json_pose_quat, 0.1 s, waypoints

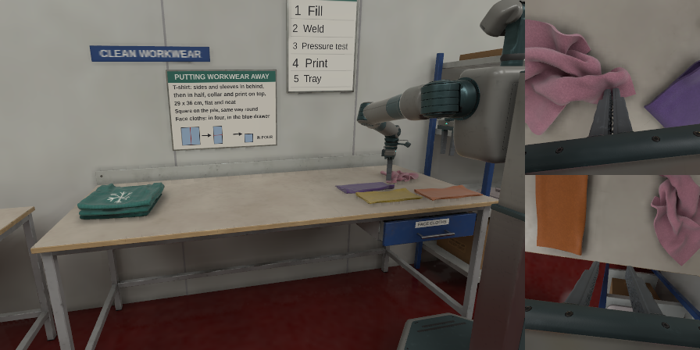R 576 -265 972, 0 0 -100, 100 1 0, 49. L 698 -16 820, 0 -1 -100, -79 62 -1, 3. Base. Camera -856 1016 1285, 95 -19 -24, -20 -98 -2
{"right": {"position": [0.576, -0.265, 0.972], "rotation": [0.002, -0.704, -0.710, -0.001], "gripper": 0.049}, "left": {"position": [0.698, -0.016, 0.820], "rotation": [0.001, 0.437, -0.899, 0.004], "gripper": 0.003}, "base": [0.000, 0.000, 0.000]}

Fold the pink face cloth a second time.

{"right": {"rotation": [-0.003, -0.705, -0.710, -0.003]}, "left": {"position": [0.697, -0.014, 0.826], "rotation": [-0.001, 0.461, -0.887, 0.000], "gripper": 0.007}, "base": [0.000, 0.000, -0.001]}
